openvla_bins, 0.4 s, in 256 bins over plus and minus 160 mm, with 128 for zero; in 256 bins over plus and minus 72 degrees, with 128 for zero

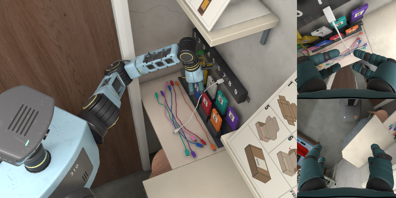R -86 311 619, 6 60 80, 49 -72 50, 112, tips 19 -66 131, 19 66 131, -19 66 131, -19 -66 131. L 203 -47 1190, 31 56 77, -8 82 -57, 26, tips 19 21 109, 19 -21 109, -19 -21 109, -19 21 109. Base. Camera 1240, -6 -60 -80

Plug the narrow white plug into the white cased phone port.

128 128 128 128 128 128 255 128 128 128 128 128 128 128 128 128 128 128 128 113 143 150 147 175 167 59 128 128 128 128 128 128 128 128 128 128 128 128 128 128 128
